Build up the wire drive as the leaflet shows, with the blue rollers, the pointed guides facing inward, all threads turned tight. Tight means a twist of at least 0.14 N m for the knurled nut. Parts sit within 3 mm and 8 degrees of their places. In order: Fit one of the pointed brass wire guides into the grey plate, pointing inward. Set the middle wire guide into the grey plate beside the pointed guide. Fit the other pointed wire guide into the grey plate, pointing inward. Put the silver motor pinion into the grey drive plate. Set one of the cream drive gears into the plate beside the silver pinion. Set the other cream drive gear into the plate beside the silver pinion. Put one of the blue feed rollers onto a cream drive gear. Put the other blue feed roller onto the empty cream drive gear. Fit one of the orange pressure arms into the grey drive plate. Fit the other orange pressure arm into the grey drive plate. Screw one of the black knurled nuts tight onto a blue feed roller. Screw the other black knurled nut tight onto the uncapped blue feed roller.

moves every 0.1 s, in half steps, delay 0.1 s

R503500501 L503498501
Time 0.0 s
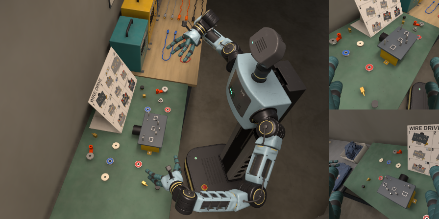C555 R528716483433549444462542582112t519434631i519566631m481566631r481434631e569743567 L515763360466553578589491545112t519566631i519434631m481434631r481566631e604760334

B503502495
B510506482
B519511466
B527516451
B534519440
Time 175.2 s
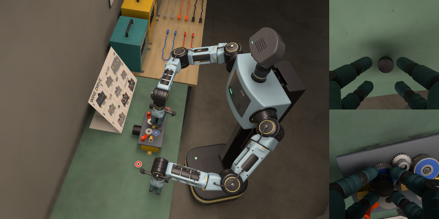C555 R510805445499600500474499403014t519485631i519515631m481515631r481485631e539755517 L512823362500600500532500595030t519523631i519477631m481477631r481523631e588770350

R502500504500358500500
R501498502500358500500
R503500501500358500500e495482498
R503498501500358500500
R501498502500358500500
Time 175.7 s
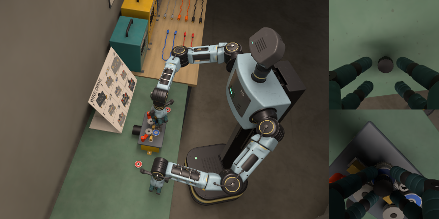C555 R510805445500600500568499427014t519485631i519515631m481515631r481485631e538752517 L512824362500600500532500595030t519523631i519477631m481477631r481523631e588770350

R503498501500358500500
R503498501498358501500
R503498501498362501500
R503500503500378500500
R502500504500400500500e497488497
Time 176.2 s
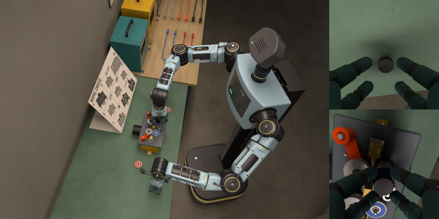C555 R510805445501600500599499517014t519485631i519515631m481515631r481485631e537750518 L512823362500600500532500595030t519523631i519477631m481477631r481523631e588770350

R501500502500436500500
R501498502
hold
hold
hold
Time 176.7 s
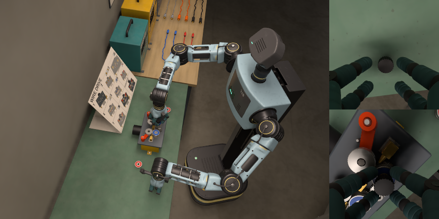C555 R510805446501600500586499551014t519485631i519515631m481515631r481485631e537748517 L512823362500600500532500595030t519523631i519477631m481477631r481523631e588770350

hold
R503500501t500504500i500495500m500496500r500504500
R503502501500502500500
R503502501500514500500t500504500i500495500m500496500r500504500
R503500501500532500500t500504500i500495500m500496500r500504500
R503498503500560500500t500504500i500495500m500496500r500504500
R503498503500584500500t500504500i500495500m500496500r500504500
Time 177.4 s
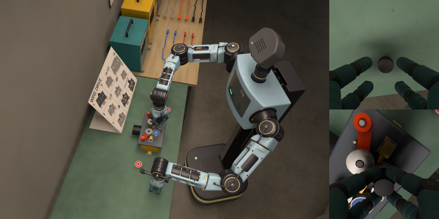C555 R510805445501600500591499541003t519490631i519509631m481510631r481490631e537748517 L512823362500600500532500595030t519523631i519477631m481477631r481523631e588770350

R503498501500608500500t500499500i500496500m500496500r500504500
R503500501501624502500m500496500r500504500
R503500501501636502500t500511495i500484492m500485493r500514493e502506499
R503500501500640500500t500522488i500471480m500471481r500528481
R501498502500642500500t500528482i500464469m500463469r500536469
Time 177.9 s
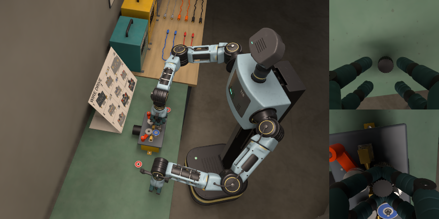C555 R511805445500600500589500454000t519493630i519503630m481506631r481495630e537751518 L512823362500600500532500595030t519523631i519477631m481477631r481523631e588770350

R501498502500642500500r500536470
R501498502500642500500r500535471
R503498503500642500500t500525484m500464471
R503498503500642500500
R503498503500642500500e503512497
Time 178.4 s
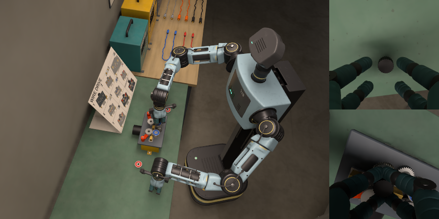C555 R510805445500600500519500402000t519493629i519503630m481505630r481496630e538753517 L512824362500600500532500595030t519523631i519477631m481477631r481523631e588770350

R503498503500642500500
R503498503500642500500
R503498503500642500500
R505498502500642500500
R505498502500642500500e504512494
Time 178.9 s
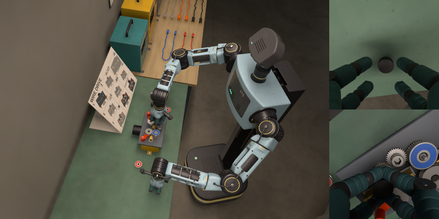C555 R510805446500600500421500439000t519494629i519503630m481505630r481496630e539757517 L512824362500600500532500595030t519523631i519477631m481477631r481523631e588770350

R505498502500642500500
R505498502500642500500
R505498502500642500500
R504498500500642500500
R504498500501642502500
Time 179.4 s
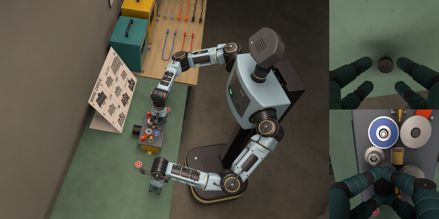C555 R510805446500600500403500525000t519494629i519503630m481505630r481496630e540760516 L512824362500600500532500595030t519523631i519477631m481477631r481523631e588770350

R504498500501642502500
R504498500501642502500e508520490
R504498500500642500500
R504498500500640500500
R504498500500624500500
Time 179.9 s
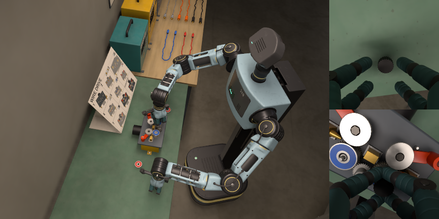C555 R510805446500600501469500595000t519494629i519503630m481505630r481496630e542765514 L512824362500600500532500595030t519523631i519477631m481477631r481523631e588770350

R504498500500600500500
R503498503500564500500
hold
hold
hold
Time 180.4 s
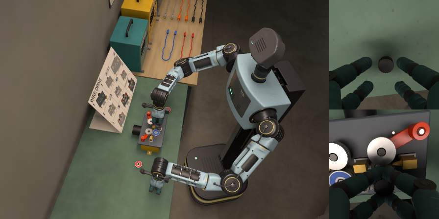C555 R510805446501600500524500597000t519493629i519503630m481505630r481496630e544768512 L512824362500600500532500595030t519523631i519477631m481477631r481523631e588770350

hold
hold
R504498500500494500500t499522486i500469474m500468475r500531475
R504498500500484500500t499508495i500487489m500485489r500514490
R503498501500468500500t500490500i500511499m500509499r500490499
R503498501500450500500t500484502i500520501m500518501r500482501
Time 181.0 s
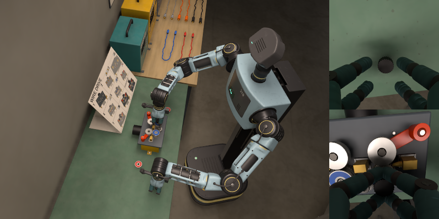C555 R510805446501600500517500599000t519492629i519505629m481506629r481494629e544768512 L512824362500600500532500595030t519523631i519477631m481477631r481523631e588770350

R503498501500428500500r500483502
R503498501500410500500i500515502e490478507
R501500502498404501500i500506501
R501498502498408501500
R502500504498414501500t500499500
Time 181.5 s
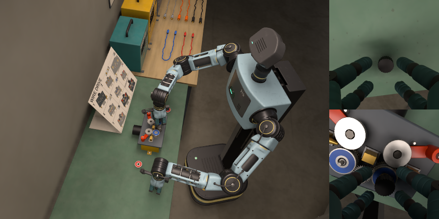C555 R510805445500600501460499592030t519478631i519523631m481523631r481478631e542765514 L512824362500600500532500595030t519523631i519477631m481477631r481523631e588770350

R503496501500422500500
R498492495500444500500
R491488489
R485484482
R484482483
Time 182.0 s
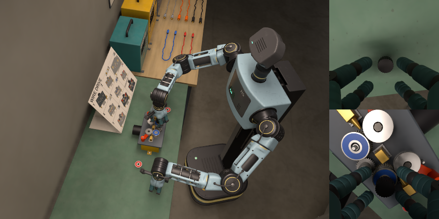C555 R509804444500600501430499571030t519477631i519524631m481523631r481478631e541763513 L512823362500600500532500595030t519523631i519477631m481477631r481523631e588770350

R490486487
R495490494
hold
hold
hold
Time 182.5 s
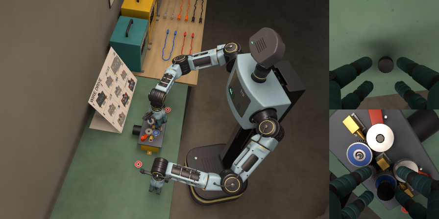C555 R507802442500600501430500571031t519477631i519524631m481523631r481478631e540761510 L512823362500600500532500595030t519523631i519477631m481477631r481523631e588770350

Rm500492500r500508500
Rm500485496r500516495
Rm500484495r500516495
Rm500484494r500515494
Rm500485493r500515493
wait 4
R503506501
R503512501
R503516501
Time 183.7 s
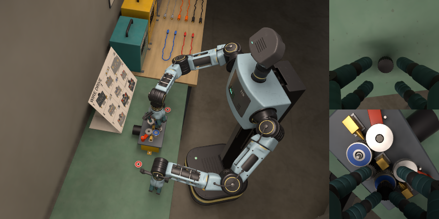C555 R507802442500600501430499571031t519477631i519524631m481514629r481489628e540761510 L512823362500600500532500595030t519523631i519477631m481477631r481523631e588770350

R501520502500502500500
R500520504500516500500
R499520507500532500500
R497520508498546501500
R496520511498550501500e503510507
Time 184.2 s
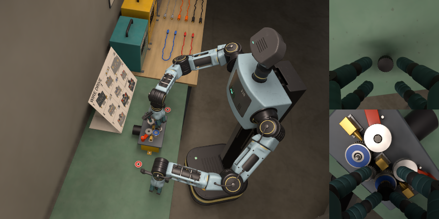C555 R507802442500600501435499576031t519477631i519524631m481515628r481489628e540761509 L512823362500600500532500595030t519523631i519477631m481477631r481523631e588770350

R498520510498552501500
R499520512498554501500
R499520512498554501500
R500518513498554501500
R501520513500554500500
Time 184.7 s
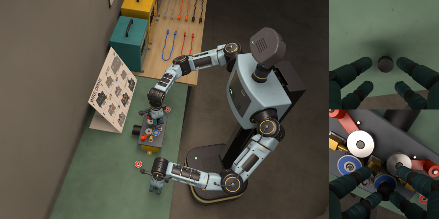C555 R506802444500600501468499595031t519477631i519524631m481515628r481489628e541762510 L512823362500600500532500595030t519523631i519477631m481477631r481523631e588770350

R501518513501552502500
R500518509501538502500
R501518506
hold
hold
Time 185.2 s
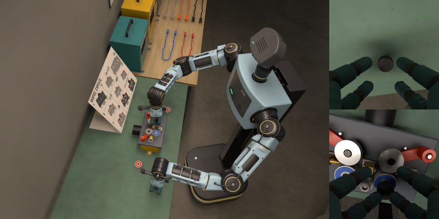C555 R506802445501600501493499600031t519477631i519524631m481514628r481489628e541764510 L512823362500600500532500595030t519523631i519477631m481477631r481523631e588770350

hold
R501518506499518503500
R500518509499530503500
R500518509501530502500
hold
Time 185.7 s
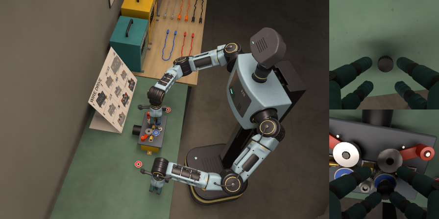C555 R506802445501600500503500600031t519477631i519524631m481514628r481489628e542765510 L512823362500600500532500595030t519523631i519477631m481477631r481523631e588770350

hold
hold
hold
R490506511502500508500 L499504503500492500500
R481494520501496517500 L498510505500482500500
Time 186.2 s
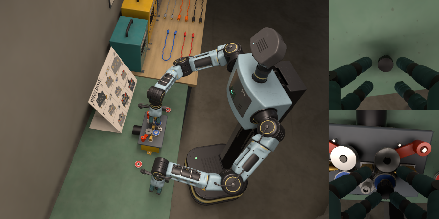C555 R506802445501600501508499600031t519477631i519524631m481514628r481489628e542765510 L512823362500600500532500595030t519523631i519477631m481477631r481523631e588770350

R465486534503494530500 L498518505499470498500
R448480546502490539500 L496522506499462498500
R442476555502488543500 L498524505499458498500
R446472555501486546500e502482563 L502522505500460500500
R451470551499486547500 L506526504501468502500
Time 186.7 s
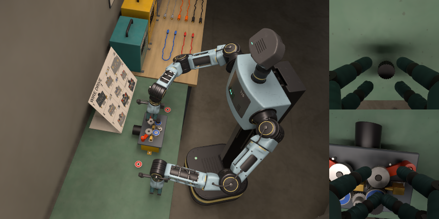C555 R498800451483599501503499600031t519477631i519524631m481503624r481492627e542764517 L511827362501600500513500599030t519523631i519477631m481477631r481523631e587772352

R451472547499486547500 L505530502501480502500
R449474547498486545500 L503524501
R445476549498486543500 L501514502
R447476553496486544500
R447476553494486545500
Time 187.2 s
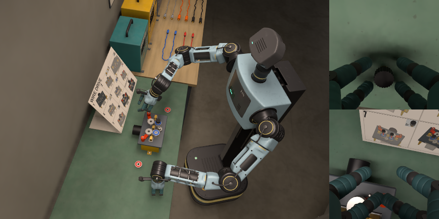C555 R487794461453588497493500600031t519477631i519524631m481504624r481492627e544761531 L512832363500600501498499600030t519523631i519477631m481477631r481523631e588774353

R451478551494486545500
R452480548493486543500
R459486541495488537500
R467490535495490528500
R481496522498494519500
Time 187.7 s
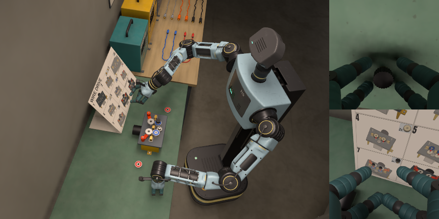C555 R476790470430570488483501599031t519477631i519524631m481504624r481492627e551761544 L512832363500600501498499600030t519523631i519477631m481477631r481523631e588774353

hold
hold
hold
hold
hold
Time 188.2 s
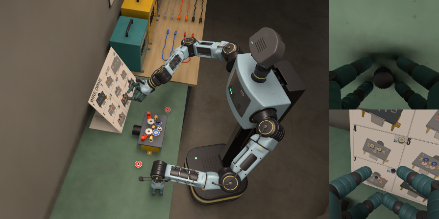C555 R473789473425564485480500598031t519477631i519524631m481504624r481492627e553761547 L512832363500600500498500600030t519523631i519477631m481477631r481523631e588774353

Lt500493500i500507500m500509500r500493500
R503498501 Lt500482498i500513497m500514497r500487497
Lt500482497i500513497m500514496r500487497
Lt500485497i500513496m500514495r500487496
Lt500493498i500511497m500512496r500488497
Lt500495499i500510498m500511497r500489497
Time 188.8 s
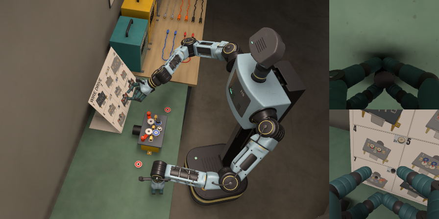C555 R473789473425564485480500598031t519477631i519524631m481504624r481492627e553761547 L512832363500600500498500600000t519504629i519491628m481494627r481507628e588774353

Lt500496499i500509497m500511496r500489496
Lt500497499m500509497r500491497
Lm500507497r500492497
Lm500506497r500493497
Li500508497m500506497
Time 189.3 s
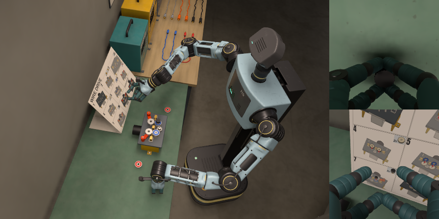C555 R473789473425564485480500598031t519477631i519524631m481504624r481492627e553761547 L512832363500600500498500600000t519505630i519492629m481495629r481507629e588774353

hold
Lm500506497
hold
L501496513500498500500
L500490538500494500500
L498478567500490500500
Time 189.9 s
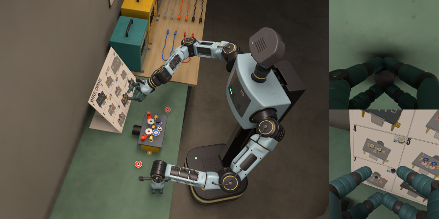C555 R473789473425564485480500598031t519477631i519524631m481504624r481492627e553761547 L512832364500600501498500600000t519505630i519493629m481494629r481507629e588774353

L497458594500486500500e475500527
L497442609500484500500e468496532
L496430616500482500500
L496426616500482500500
L496424616500482500500
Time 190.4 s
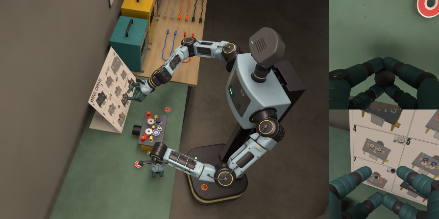C555 R473789473425564485481500598031t519477631i519524631m481504624r481492627e553761547 L510822383500600500487500599000t519505630i519493629m481494629r481507629e584774358

L496424616500482500500
L496426616500480500500
L497426618502480499500
L497430618502480499500
L497438618500482500500e455470575
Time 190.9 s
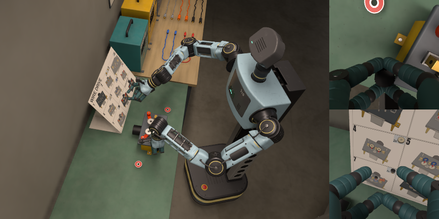C555 R473789473425564485481500598031t519477631i519524631m481504624r481492627e553761547 L509807407500600500474500597000t519505630i519493629m481494629r481507629e575772370

L499448617500484500500
L498470602500486500500
L500496577
L500512548
hold
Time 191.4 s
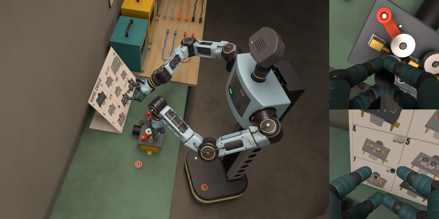C555 R473789473425564485481500598031t519477631i519524631m481504624r481492627e553761547 L508801428501600500464500593000t519505630i519493629m481494629r481507629e568767385

hold
hold
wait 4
L503498497
hold
L503498497
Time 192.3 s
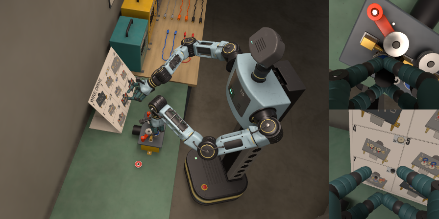C555 R473789473425564485480500598031t519477631i519524631m481504624r481492627e553761547 L508802430500600500464500593000t519505630i519493629m481494629r481507629e568768387

hold
hold
L503504497500498500500
L505510496
L505514496
L504514498
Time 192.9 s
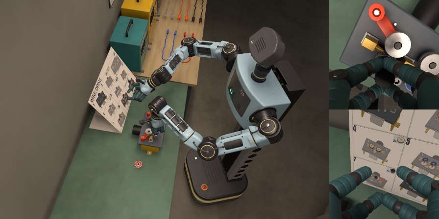C555 R473789473425564485480500598031t519477631i519524631m481504624r481492627e553761547 L508803430500600500463500593000t519505630i519493629m481494629r481507629e568768387

L504510498503500501500
hold
hold
L504500498500500500500
hold
hold
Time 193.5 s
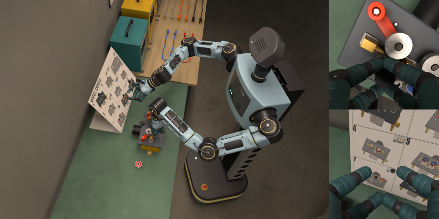C555 R473789473425564485481500598031t519477631i519524631m481504624r481492627e553761547 L508804430500600501463499593000t519505630i519493629m481494629r481507629e569769386

L504500498500526500500
L504500498500554500500
L504500498500590500500
L502498499500614500500
L502498499500630500500e490474483
